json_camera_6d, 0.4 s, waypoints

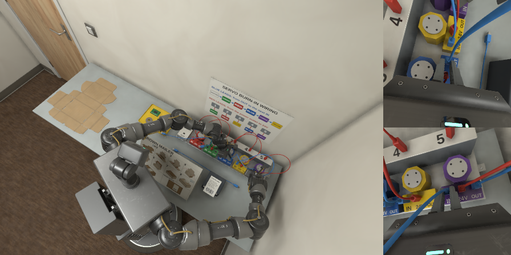R 414 300 1396, 24 -3 97, 85 48 -20, 14. L 264 212 1432, 43 66 61, -52 74 -43, 14. Base. Camera 1404, 6 -48 -88
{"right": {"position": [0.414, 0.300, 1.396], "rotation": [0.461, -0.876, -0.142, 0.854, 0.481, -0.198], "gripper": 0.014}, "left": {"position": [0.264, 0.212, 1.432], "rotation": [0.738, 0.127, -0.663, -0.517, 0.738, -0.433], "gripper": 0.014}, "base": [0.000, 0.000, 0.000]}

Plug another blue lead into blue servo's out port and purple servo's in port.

{"right": {"position": [0.414, 0.300, 1.394], "rotation": [0.458, -0.879, -0.137, 0.857, 0.477, -0.197], "gripper": 0.029}, "left": {"position": [0.263, 0.211, 1.431], "rotation": [0.734, 0.126, -0.668, -0.522, 0.733, -0.436], "gripper": 0.029}, "base": [0.000, 0.000, -0.001]}
